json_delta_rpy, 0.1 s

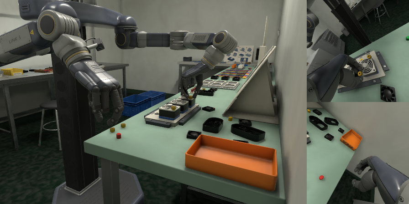R 449 -416 99, 0 0 -100, 100 -1 0, 23, tips 15 28 125, 23 66 126, 6 66 125, -10 40 66, -21 39 59. L 514 32 70, 0 0 -100, 98 21 0, 13, tips 15 -33 125, 24 -62 126, 6 -62 125, -10 -43 56, -22 -42 51. Base. Camera 775 -791 267, -45 85 -26, 88 47 0

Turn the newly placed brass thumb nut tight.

{"left": {"grip": 0.15, "middle": {"middle_x": 0.0, "middle_y": 1.0, "middle_z": 0.0}}}
